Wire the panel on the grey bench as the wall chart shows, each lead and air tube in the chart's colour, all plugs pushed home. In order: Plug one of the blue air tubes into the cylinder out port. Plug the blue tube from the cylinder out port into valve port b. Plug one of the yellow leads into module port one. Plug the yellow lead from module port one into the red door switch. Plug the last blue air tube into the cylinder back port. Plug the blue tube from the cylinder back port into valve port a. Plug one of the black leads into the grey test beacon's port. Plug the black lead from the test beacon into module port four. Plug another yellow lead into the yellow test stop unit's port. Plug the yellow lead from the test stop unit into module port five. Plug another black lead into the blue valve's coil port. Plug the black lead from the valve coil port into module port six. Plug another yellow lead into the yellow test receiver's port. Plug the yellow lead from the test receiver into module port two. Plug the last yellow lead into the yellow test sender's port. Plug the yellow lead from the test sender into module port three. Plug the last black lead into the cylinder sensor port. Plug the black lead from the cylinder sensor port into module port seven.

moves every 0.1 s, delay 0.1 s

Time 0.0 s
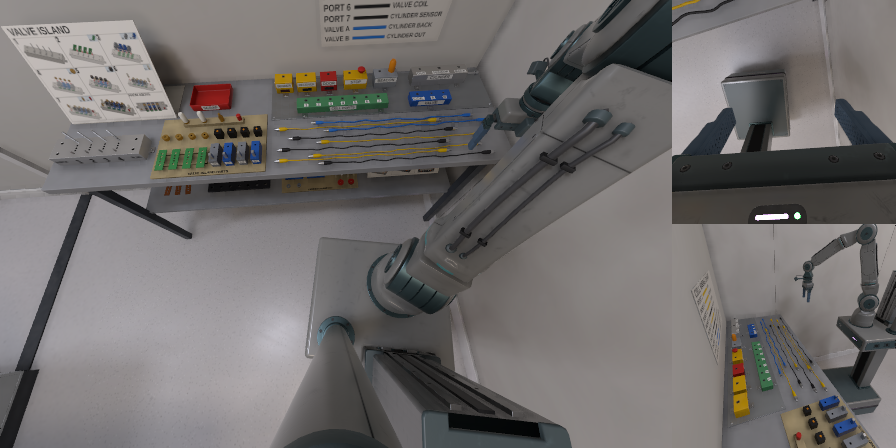C569 R605622353500600500600500490110e557519294 E505569

hold
B502500495
B506500482
B513500464
R501500500 B519499446
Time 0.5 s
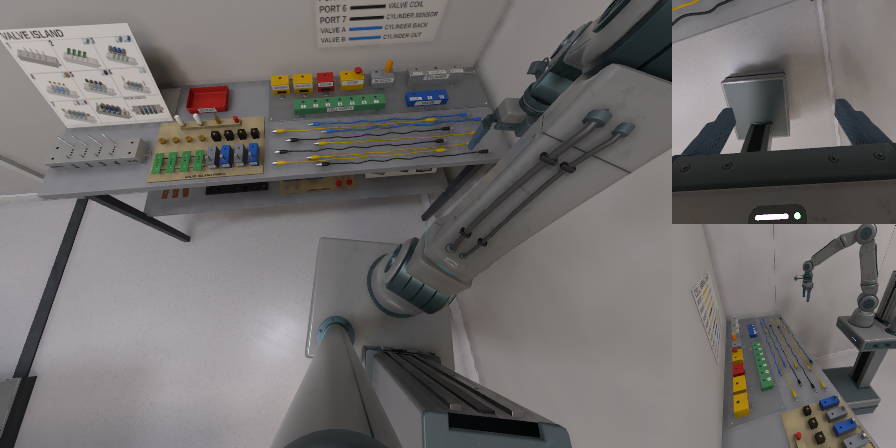C569 R605622353500600500600500491110e557519294 E505569

B523499435
R502500500 B524498429
B524498430
B523498435
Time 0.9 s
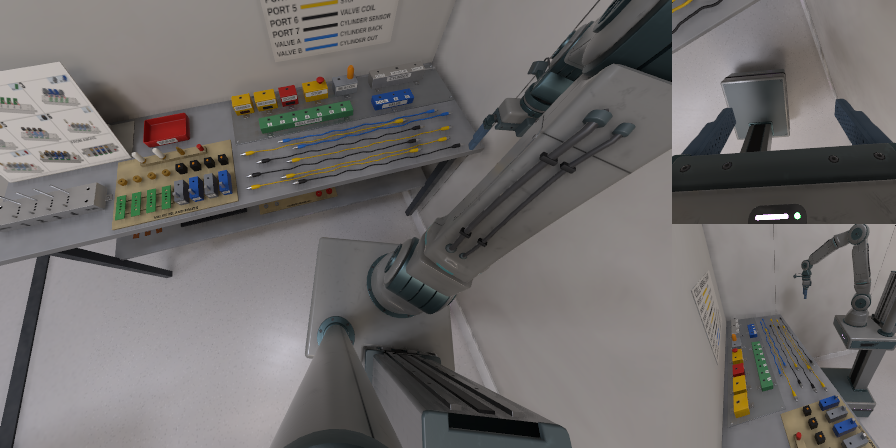C569 R605621353500600500600500490110e556519293 E505569

B520499447
R499500500 B514499462
B507500480
R498500499 B507500498
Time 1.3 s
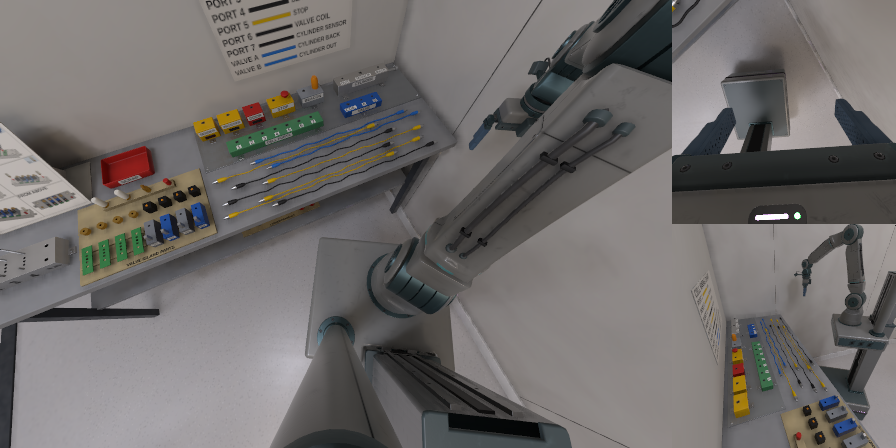C569 R605622353500600500600500490110e557519293 E505569

B517500515
B533501528
R500501504 B547501539
B555502544
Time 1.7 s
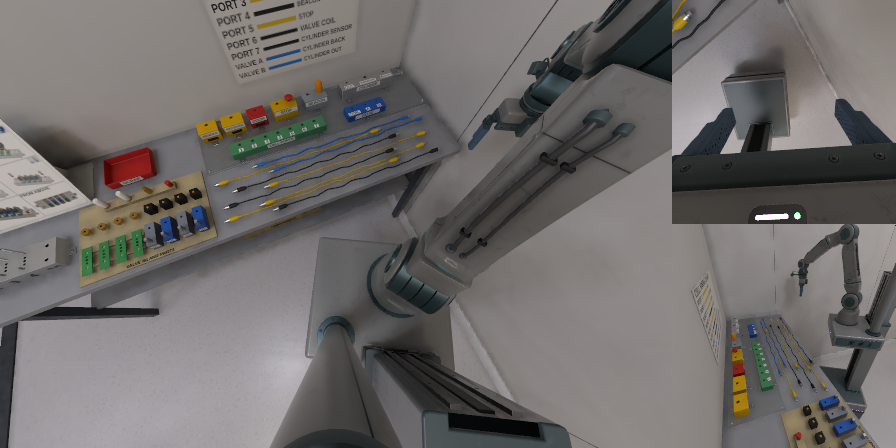C569 R605622353500600500600500490110e557519291 E505569

R499500501 B555502543
B547502538
B534501526
B517500513
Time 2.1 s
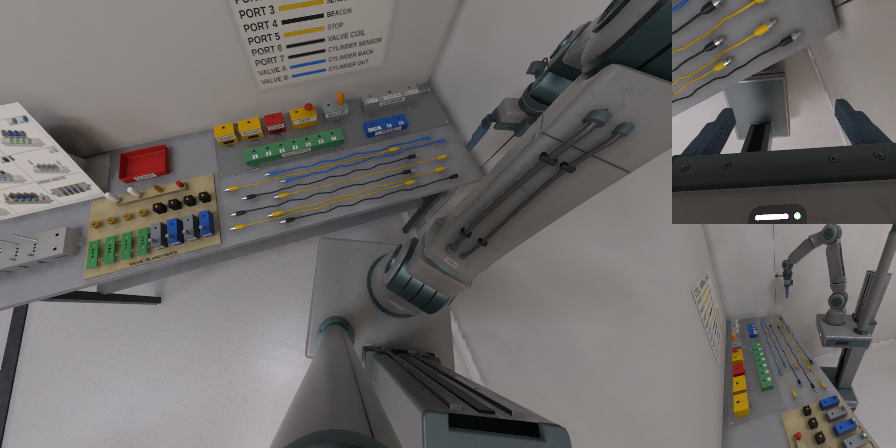C569 R605622353500600499600500491110e558519291 E505569

R501499497
hold
hold
hold
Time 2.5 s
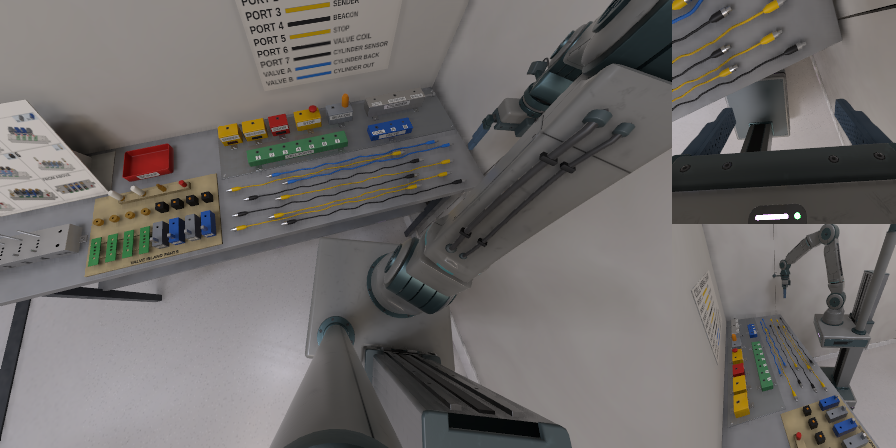C569 R605622353500600500600500490110e557519294 E505569

hold
hold
hold
hold
R500499500e499504498
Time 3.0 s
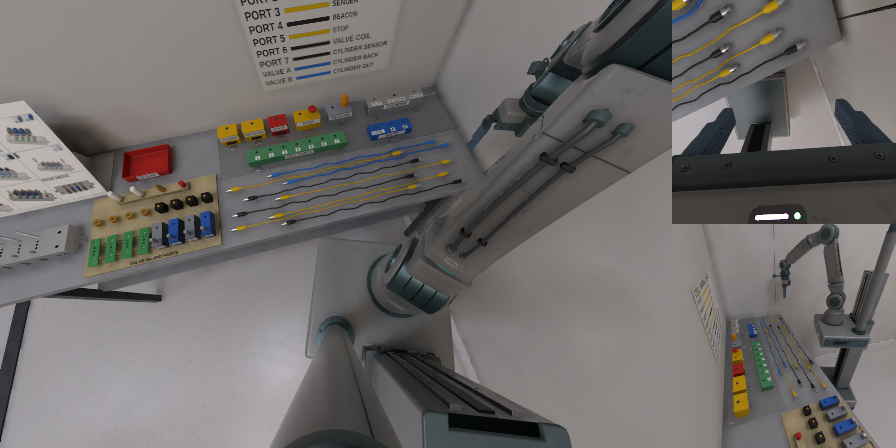C569 R605622353500600500600500490110e557519294 E505569

Re498507496
Re497509496
Re497510496
Re496512495
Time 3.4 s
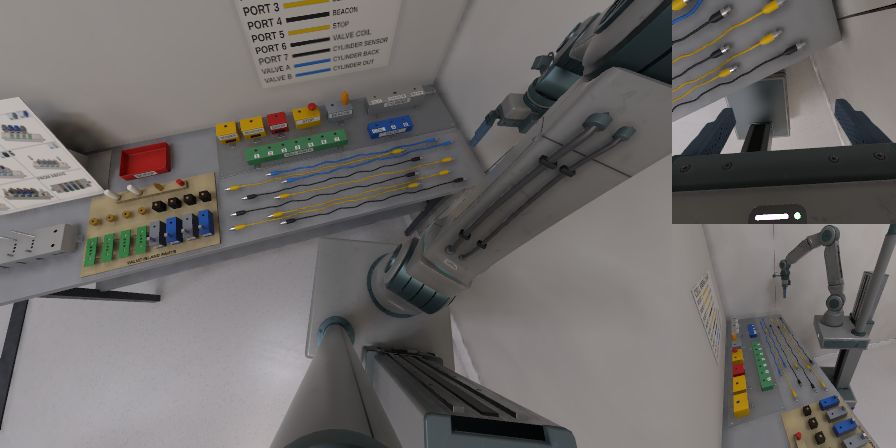C569 R605618353500600500600500490110e557518293 E505569

Re496514494
Re496516493
Re496517493
Re496519493
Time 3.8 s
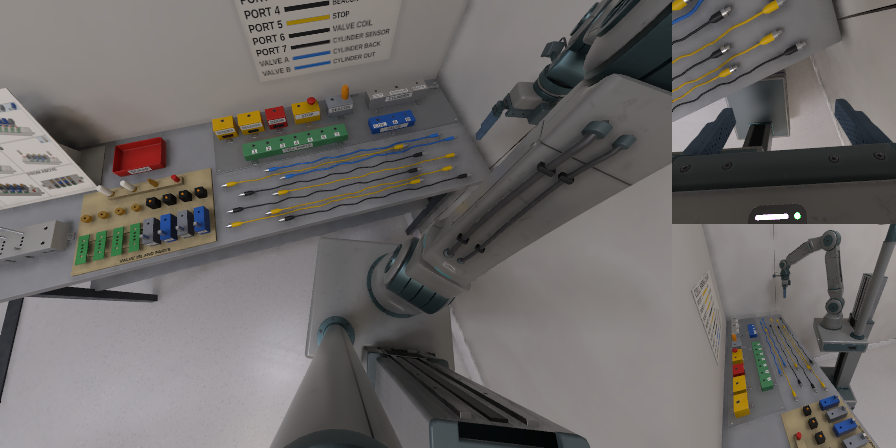C569 R605612353500600500600500490110e555516290 E505569

Re496520493
Re496521494
Re496521494
R500499500e496521495
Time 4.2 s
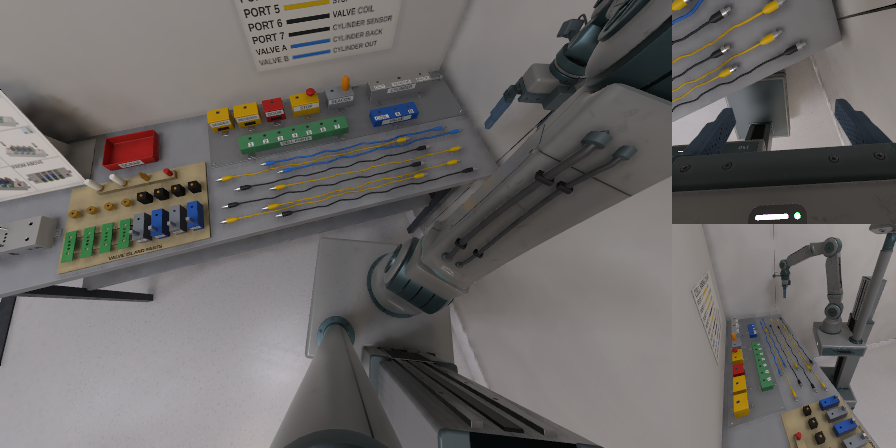C569 R605602353500600500600500490110e553516288 E505569

Re497521495
Re498521496
Re498521496
R500501500e498521497
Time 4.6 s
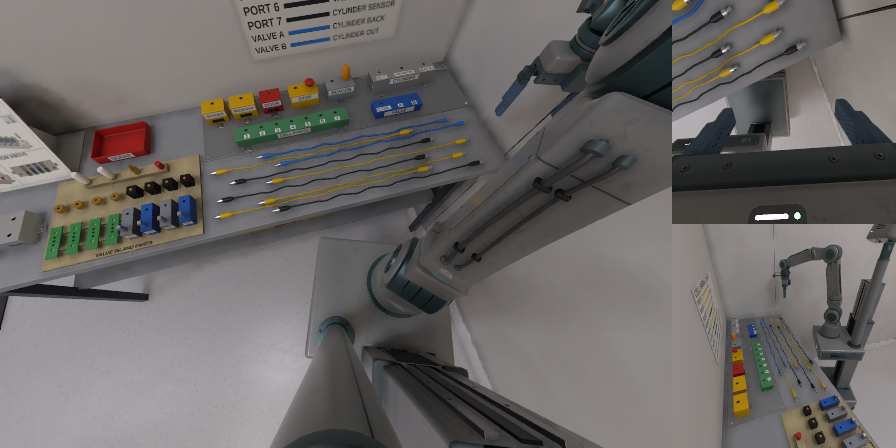C569 R605593353500600500600500490110e552515285 E505569

Re498521497
Re498521498
Re499519498
Re499516499
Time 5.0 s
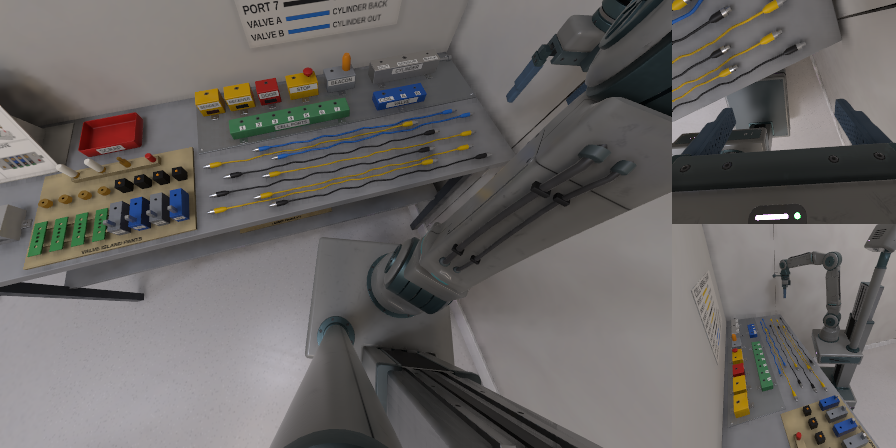C569 R605584353500600500600500490110e551515284 E505569

Re500513499
R500501500e500511500
Re500509500
hold
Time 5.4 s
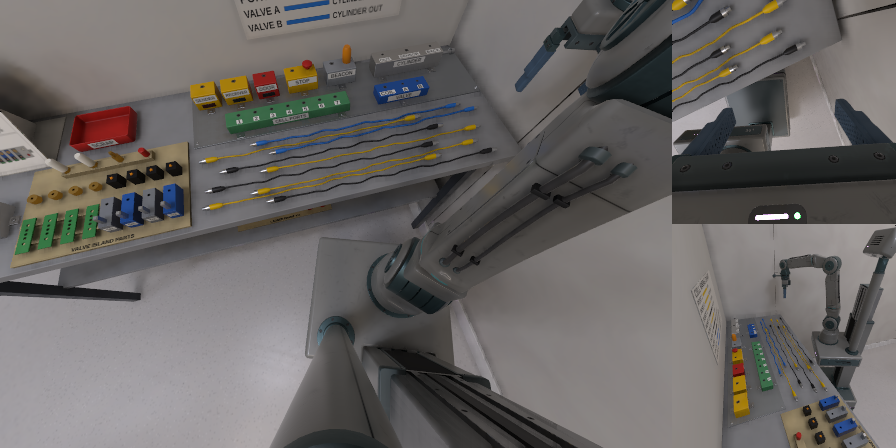C569 R605579353500600500600500490110e551515284 E505569

hold
hold
hold
E500499
E505484
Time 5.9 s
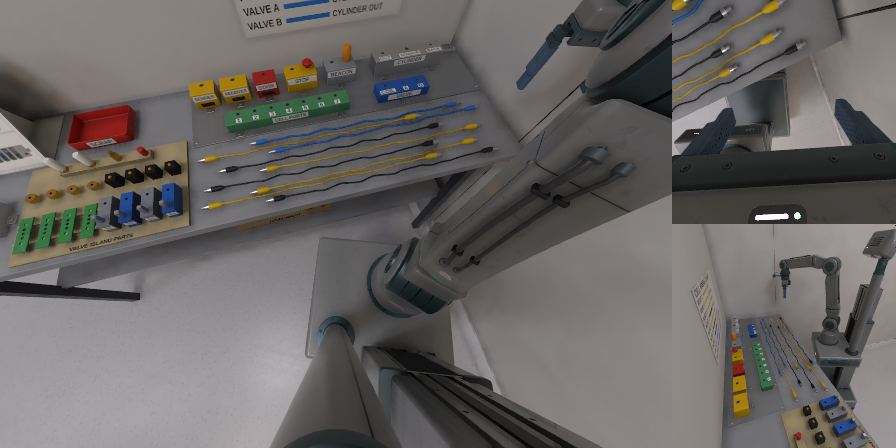C569 R605578353500600500600500490110e551516284 E505569

E513455
E522422
E529399
E530396
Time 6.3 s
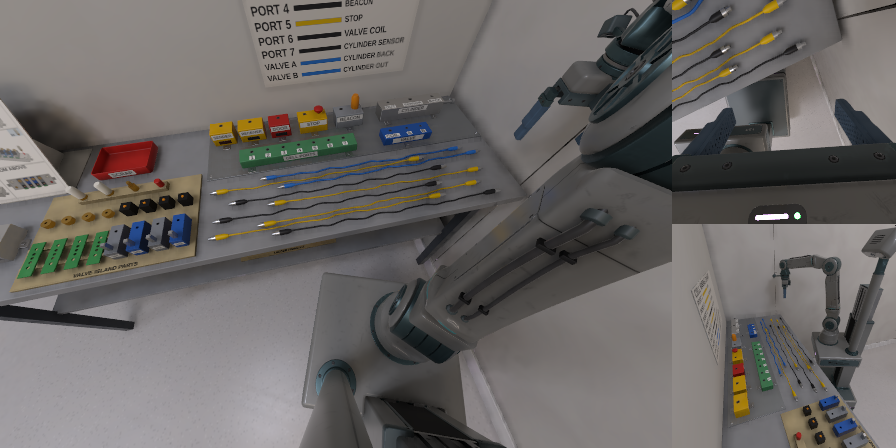C558 R611581344500600500599500485110e553518278 E508558

E525414
hold
hold
hold
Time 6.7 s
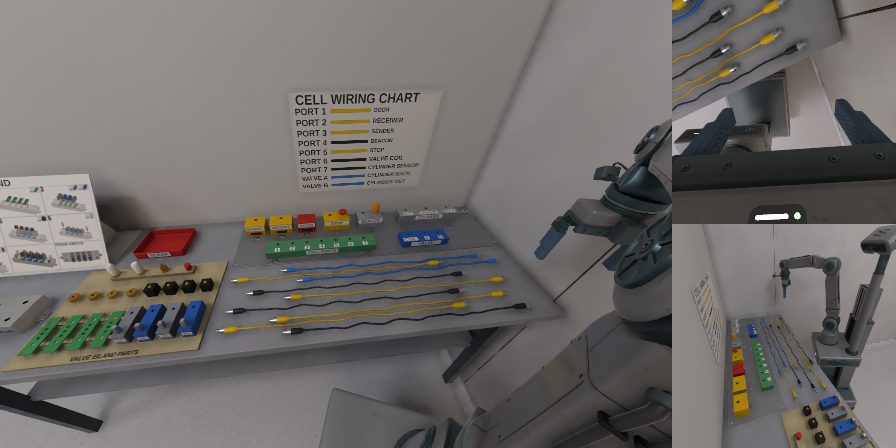C539 R621586329500600500597500476110e557524268 E514538

hold
hold
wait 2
R499502502499498500460
R498503505498496499460
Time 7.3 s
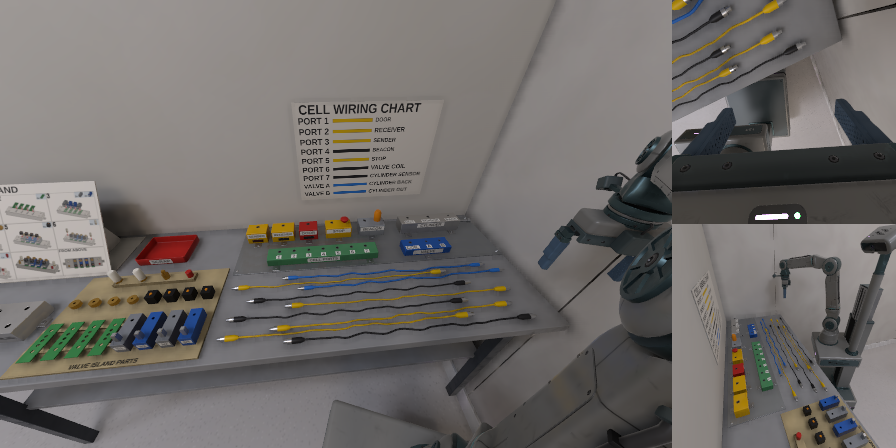C538 R621587328500600500597500475110e557524268 E514537

R497506509497492498460
R496509512496488496460
R496512516495485495465
R495513519494483495500
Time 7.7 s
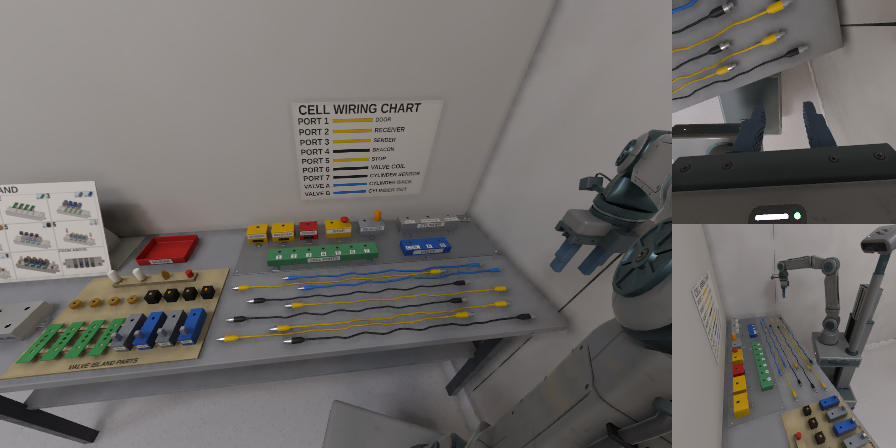C538 R620589331503600496599496486029e558524270 E514537

R494513520493482495500
R494513519493482494500
R494514519494482494500
R494514519494482495500
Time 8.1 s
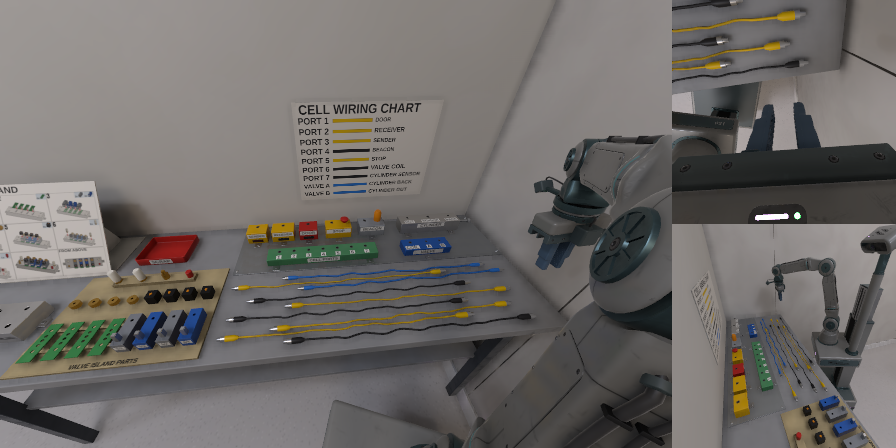C538 R618594339512599488599489511021e559525275 E514537

R494513520494481495500
R494513520494481494500
R494513519494482494500
R494514519493482494500
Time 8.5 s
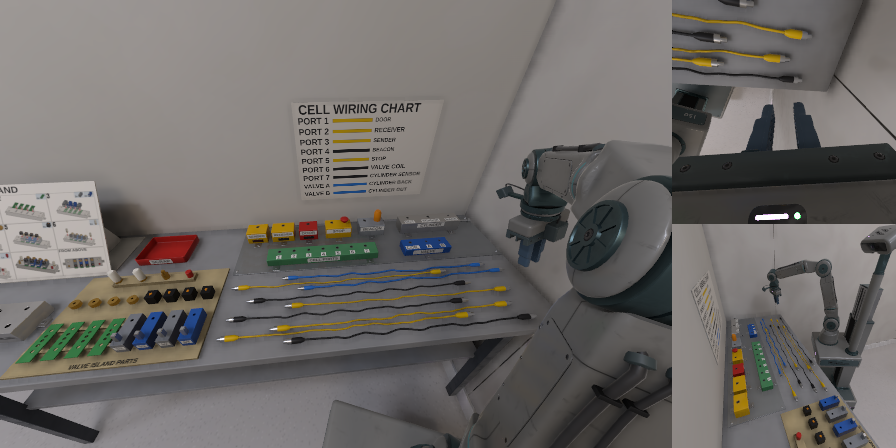C538 R615600347524596485591484538021e560527280 E514537

R495514520493482494500
R494514520494482494500
R494513520494482495500
R494513520494481495500
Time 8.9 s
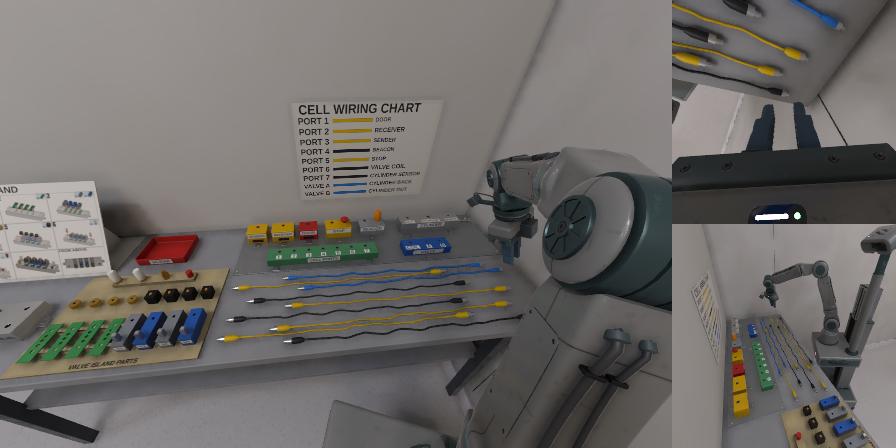C538 R613606355536592483577481562021e560529286 E514537

R494512521494481494500
R494511520494482494500
R494510521493482495500
R494510521493482495500
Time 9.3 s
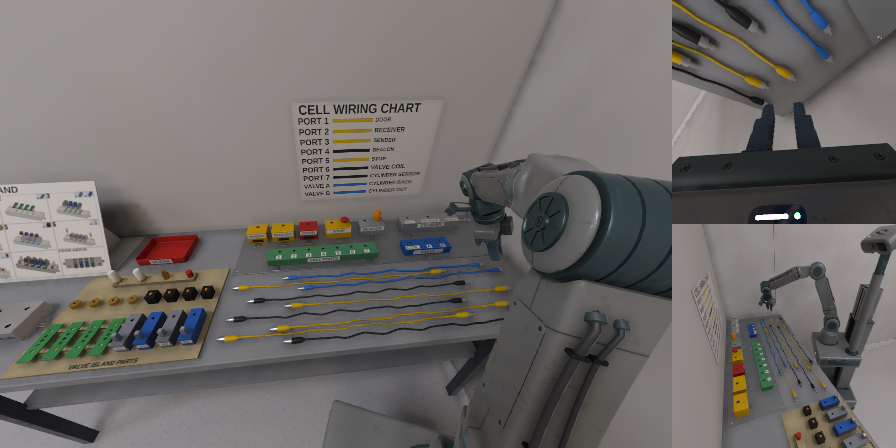C538 R611611363547587486556483581021e560531292 E514537

R494510521494482494500
R493509521494482494500
R493509522494481495500
R494509522494481495500
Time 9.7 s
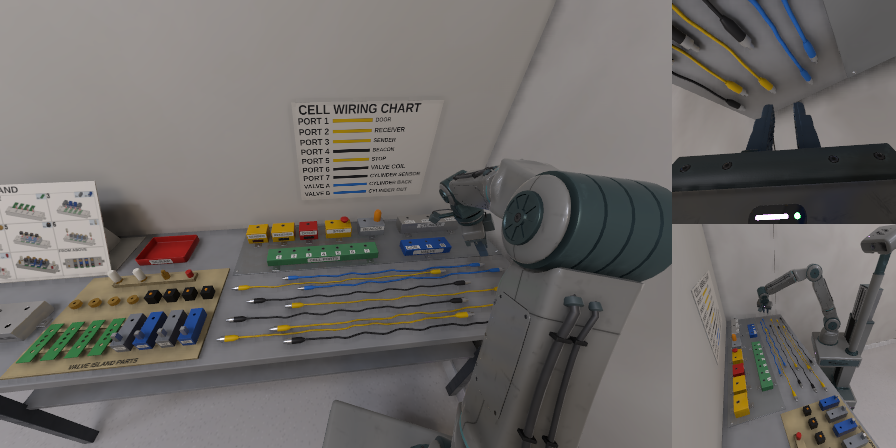C538 R608615372556582491532488594021e559533297 E514537

R494511520494482494500
R495512518494483494500
R496514514495485495500
R498515509496487496500
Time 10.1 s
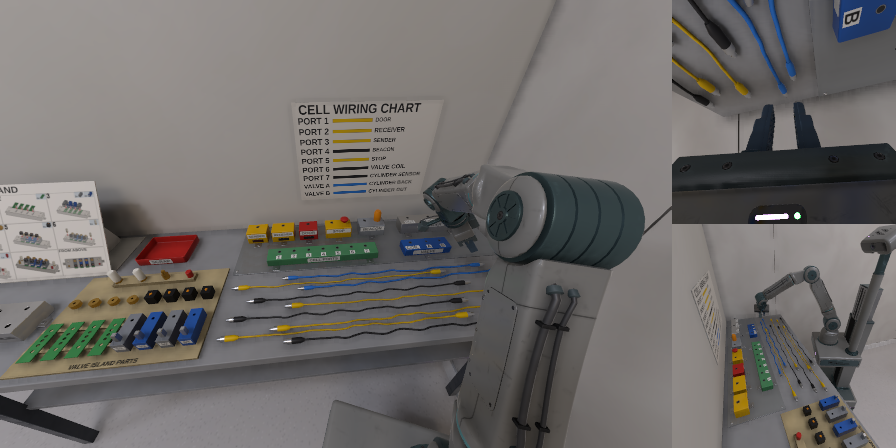C538 R606619381564577500506496600021e558535302 E514537

R498513505497491497500
R499510502499495498500
R500506500
hold
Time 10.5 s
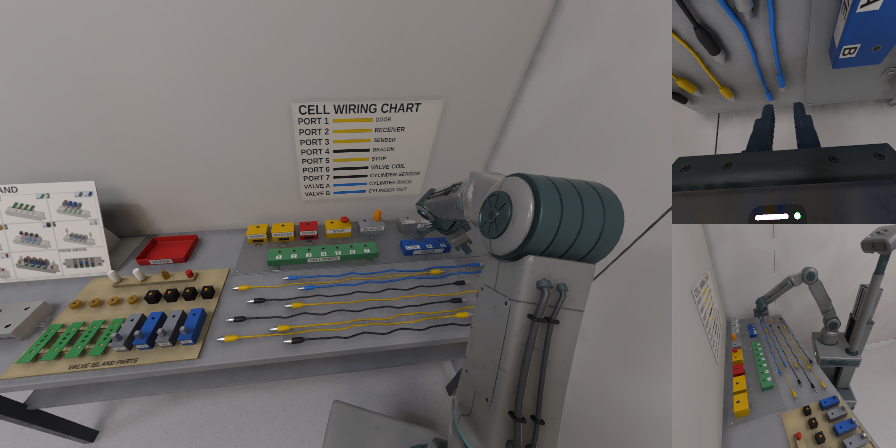C538 R605624383567574505492500600021e558537304 E514537

hold
R507505500
R516511500
R526518500
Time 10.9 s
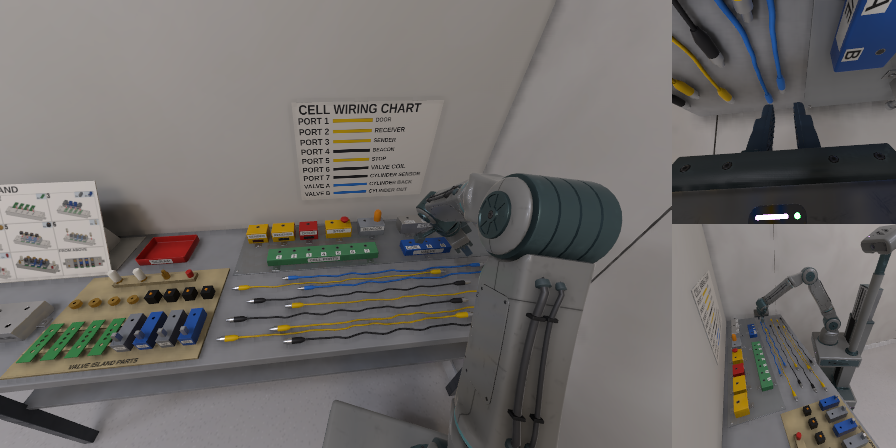C538 R607626383567574505492500600021e558537305 E514537

R530522501500499501500
R530525501
R526524501500499500500
R515520500
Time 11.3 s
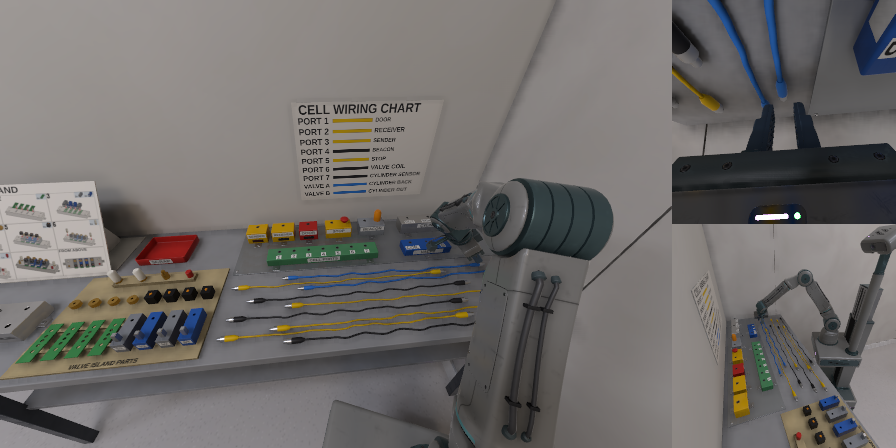C538 R618636384566575506492500600021e563541309 E514537

R505516499
R500510500
R500507500
R500503500
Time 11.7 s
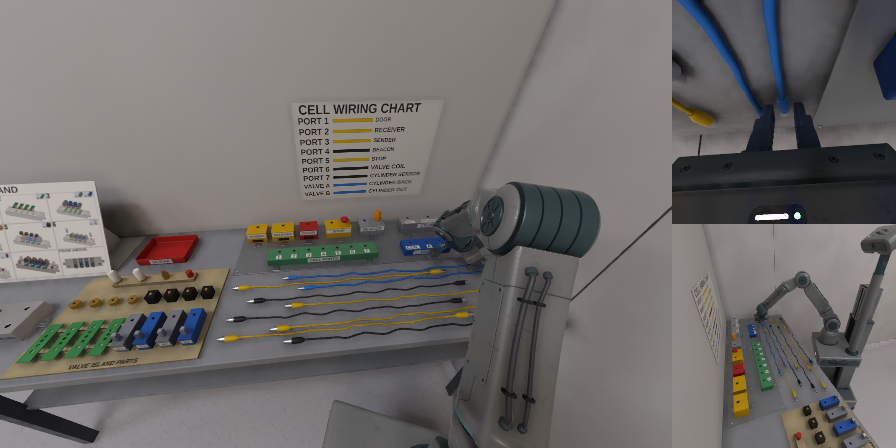C538 R621641383566575506491500600021e565544312 E514537

hold
hold
hold
R500500500500500500480
hold
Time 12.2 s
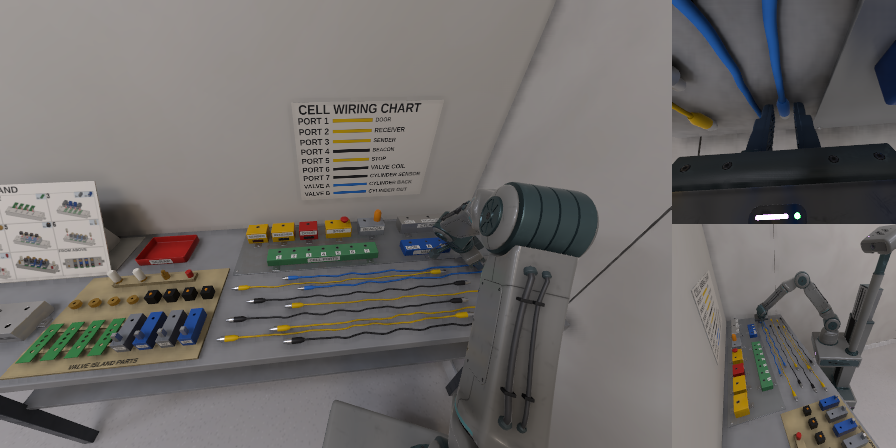C538 R621642383566575506491500600021e565544312 E514537

hold
hold
R500499500
R500495500
R500489500501501501500
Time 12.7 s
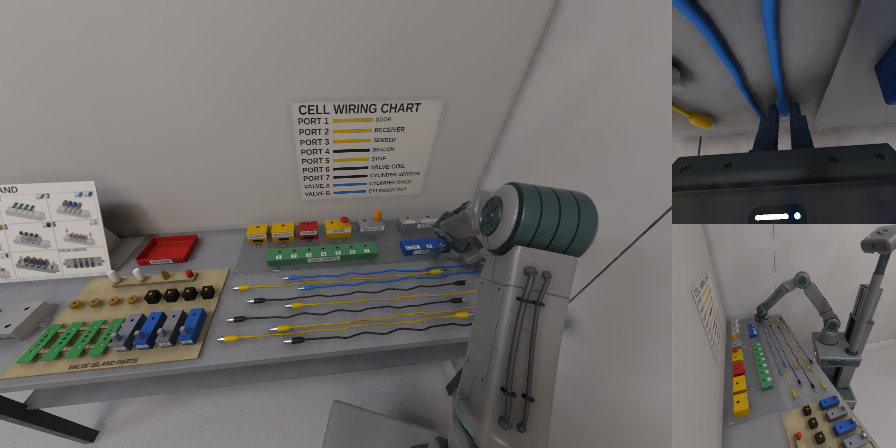C538 R621642383566575506491500600012e565544312 E514537

R498482500502503504500
R496477501504506507500
R492473502507508509500
R488473502508509511500
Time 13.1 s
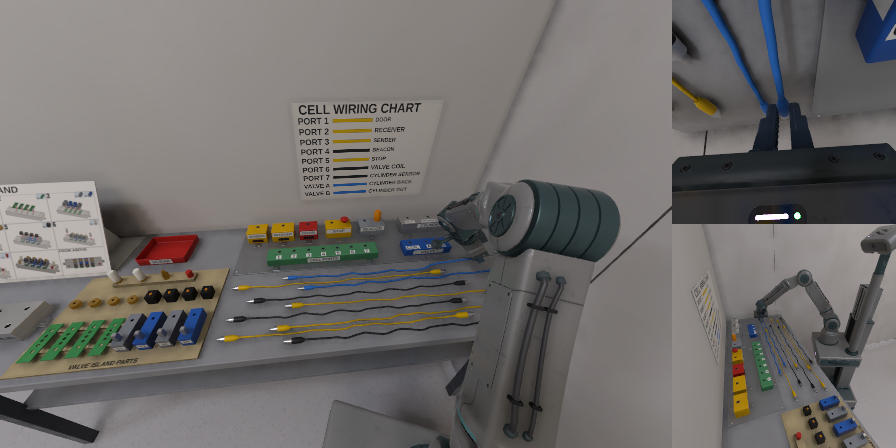C538 R620634384562578506497495600012e565541309 E514537

R484473502509510512500
R483475504510511512500
R481476504510512512500
R481475504510512512500
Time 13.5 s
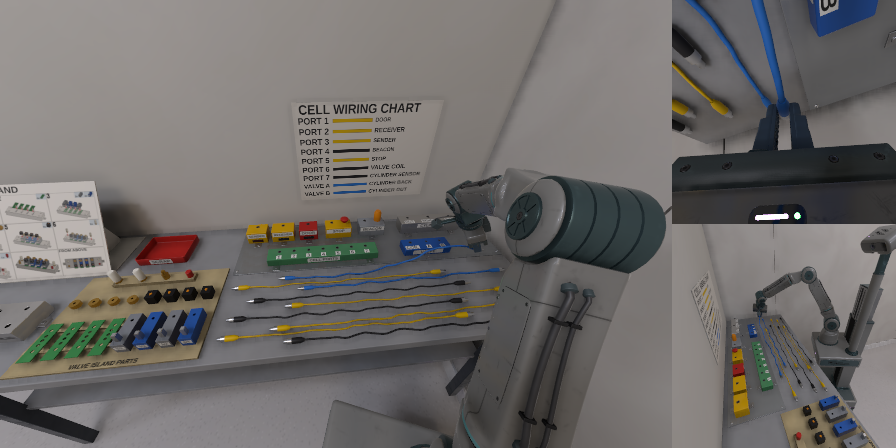C538 R613623385549587509513483598012e566537302 E514537

R480476504510511512500
R480476504510511512500
R479477504510511513500
R478477505510511513500
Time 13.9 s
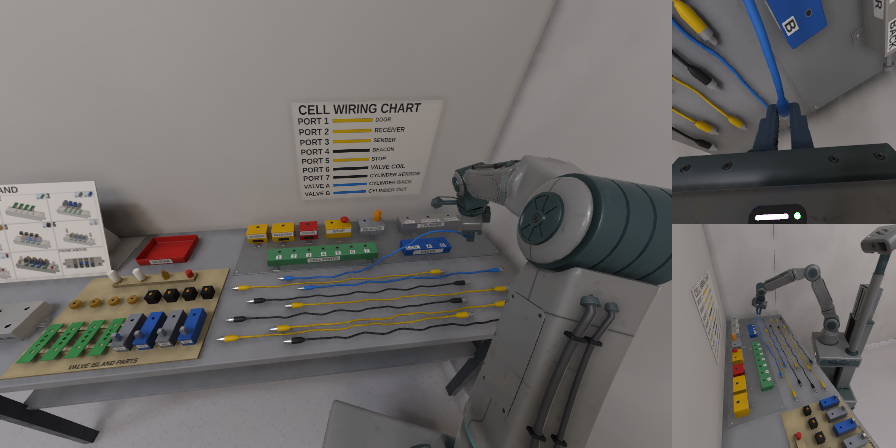C538 R605613387536592515533473590012e564534297 E514537

R478478505510512513500
R478478505510512513500
R477477505510511512500
R478478505511511512500
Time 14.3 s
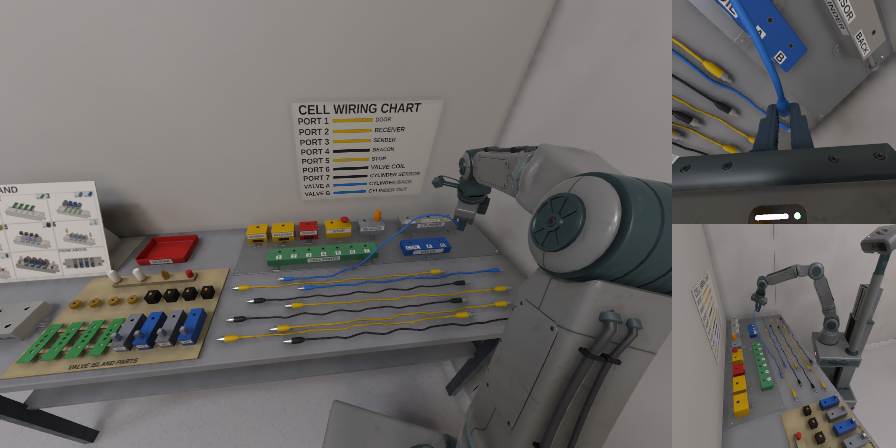C538 R596604389522595523553468579012e563531292 E514537

R479482508511511512500
R480485511510511513500
R481491517510511513500
R483496522510512512500
